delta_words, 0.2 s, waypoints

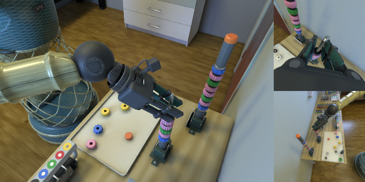R 82 402 287, 77 64 -8, -10 0 -99, 23. Camera 663, -1 75 66, 100 2 0

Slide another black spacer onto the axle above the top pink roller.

R down 5 tipaway 0 open 20
